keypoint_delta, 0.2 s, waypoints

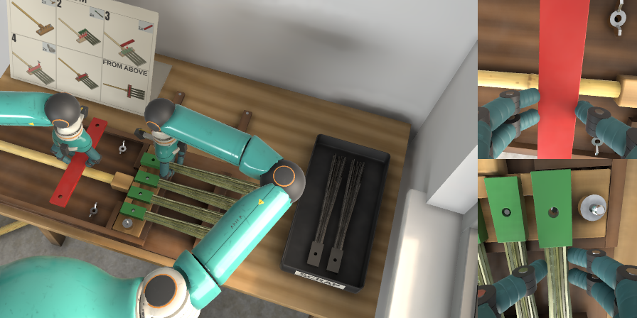R -122 1217 621, 4 100 -2, 30 0 95, 17, tips 0 -17 144, 12 17 146, -12 17 146. L -351 1186 618, -9 100 3, 95 9 -29, 33, tips 0 25 145, 12 -24 146, -12 -25 146. Base. Camera 1269, 3 88 47, 100 -4 0

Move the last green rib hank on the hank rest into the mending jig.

R500505500504500513495500485t500521491i500483493m500484494 L500500500486498504514501496t500485495i500513496m500511497 B500500500
